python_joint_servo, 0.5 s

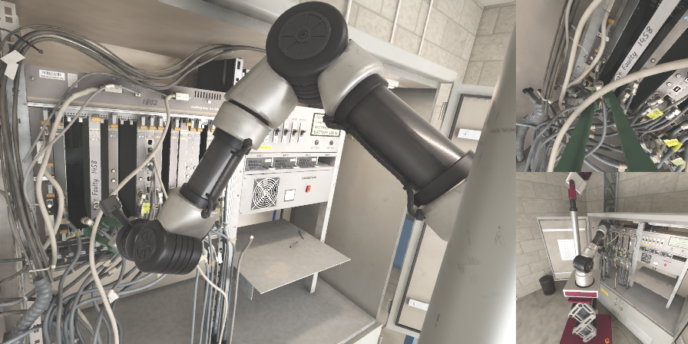R joints -59 49 25 116 21 -64 -65, 258 668 1113, 47 84 -26, 75 -24 62, 7. Torso joints 322. Camera -212 284 1402, 96 13 -24, 16 -98 12
arm.servo_j([-1.026, 0.858, 0.437, 2.018, 0.366, -1.121, -1.136])
arm.gripper.move(0.007)
torso.move(0.322)

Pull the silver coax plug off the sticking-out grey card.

arm.servo_j([-1.000, 0.842, 0.433, 2.046, 0.339, -1.121, -1.117])
arm.gripper.move(0.000)
